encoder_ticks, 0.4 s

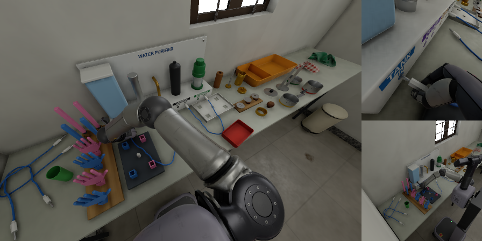R joints 103 -12 39 69 96 64 2, 571 53 25, 46 24 -85, -2 -96 -28, 0, tips 15 34 103, 14 44 103, 6 38 54, -9 36 47. Torso joints 809. Base. Head -29 53. Camera 117 -36 623, 53 -29 -80, -48 -87 0
3224,1911,2493,2828,3142,2775,2068,0,15,34,103,14,44,103,6,38,54,-9,36,47,809,0,0,2048,1718,2650

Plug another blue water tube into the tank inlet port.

3233,1912,2492,2842,3137,2773,2080,0,13,34,102,14,44,103,5,38,54,-8,36,48,809,0,0,2048,1717,2650
